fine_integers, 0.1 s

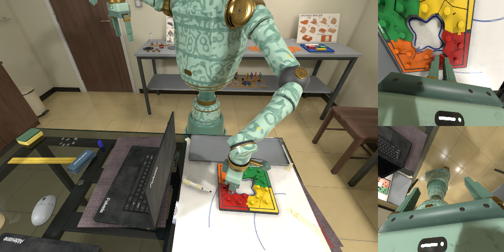R 387 -144 1207, 0 0 -100, 0 -100 0, 110. L 375 512 798, 0 -1 -100, 91 42 0, 11. Base. Camera 734 708 1390, -49 -60 -63, -76 65 -3
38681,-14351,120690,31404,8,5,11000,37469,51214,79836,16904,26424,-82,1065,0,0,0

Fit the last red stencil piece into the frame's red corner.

38609,-14374,120707,31408,8,2,11000,37369,51284,79192,17036,26348,5,678,12,-7,-3
